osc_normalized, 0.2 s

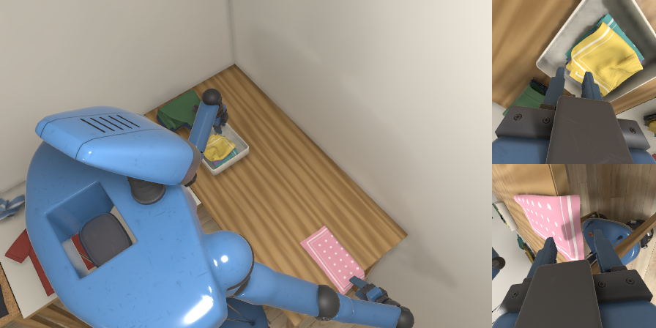R 492 -383 809, 2 78 -63, -2 -63 -78, 60. L 476 465 920, 10 6 -99, -84 -53 -11, 30. Base. Camera -26 -515 2378, 28 44 -85, 80 -60 -5

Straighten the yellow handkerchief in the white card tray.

[0.000, 0.000, 0.000, 0.000, 0.000, 0.000, -0.28, 0.002, 0.004, -0.025, 0.000, 0.000, 0.000, 0.36, 0.000, 0.000, 0.000]
